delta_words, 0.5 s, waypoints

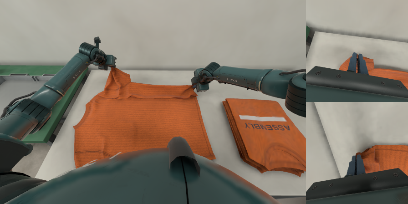R 243 502 546, -1 85 52, 10 52 -85, 2. L -232 417 621, 12 74 66, 99 -2 -15, 6. Base. Head 10 50. Camera 1378, 0 77 64, 100 0 0

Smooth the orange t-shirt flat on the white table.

R right 2 down 9 away 11 cw 1 tipleft 1 close 2 L left 1 down 24 away 25 tipaway 1 ccw 1 open 2 B500500500
